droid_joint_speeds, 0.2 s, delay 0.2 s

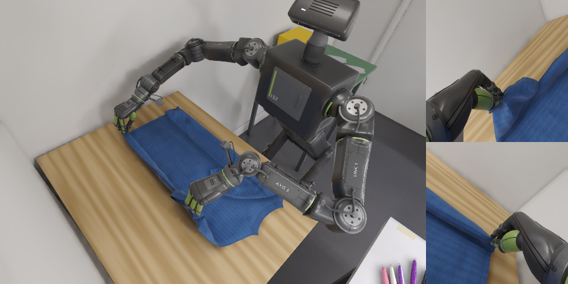R joints 40 68 -49 92 53 -31 25, 573 -410 62, 29 3 -96, 95 8 29, 0, tips 15 38 125, 22 51 126, 2 51 126, -13 47 122, -28 49 109. L joints 61 36 -64 110 28 -69 53, 560 83 138, 29 -7 -95, -92 26 -30, 0, tips 14 -42 124, 22 -50 126, 5 -50 124, -13 -47 122, -27 -49 109. Torso joints 393. Base. Camera 802 416 875, -45 -51 -74, -79 61 6

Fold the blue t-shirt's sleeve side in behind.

[-0.29, 0.12, 0.14, 0.15, -0.35, 0.24, 0.36, 1.00, 0.000, 0.000, 0.000, 0.000, 0.000, 0.000, 0.000, 0.000, 0.000, 0.000, 0.000, 0.000, 0.000, 0.000, 0.000, -0.17, 0.06, -0.01, 0.43, -0.40, -0.24, 0.26, 1.00, 0.000, 0.000, 0.000, 0.000, 0.000, 0.000, 0.000, 0.000, 0.000, 0.000, 0.000, 0.000, 0.000, 0.000, 0.000, 0.000, 0.000, 0.000, 0.00]
